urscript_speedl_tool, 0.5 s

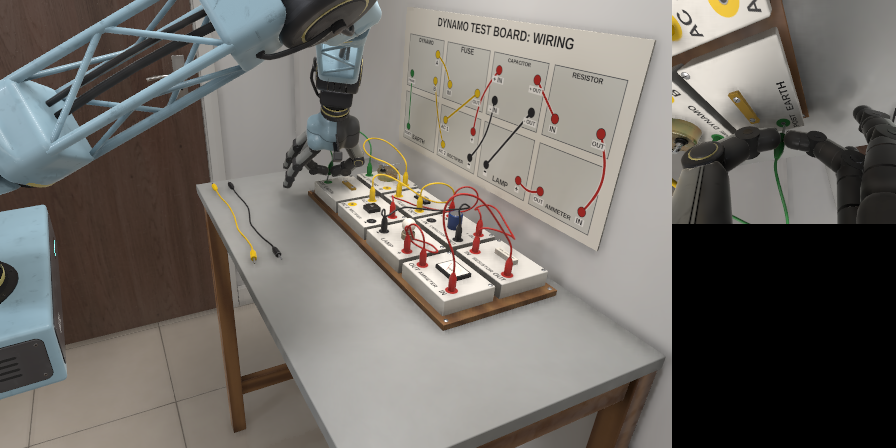R -16 434 1109, -8 91 41, -100 -6 -8, 3, tips 0 -16 160, 30 94 176, 0 10 160, -30 95 176. Camera 503, 0 46 89, 100 0 0

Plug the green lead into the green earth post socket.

speedl(in_tool([0.003, 0.000, -0.004, 0.22, 0.06, -0.09]), a=5)
rq_move(255)
set_thumb([0.000, 0.000, 0.000])
set_index([0.000, 0.000, 0.000])
set_middle([0.000, 0.000, 0.000])
set_ring([0.000, 0.000, 0.000])
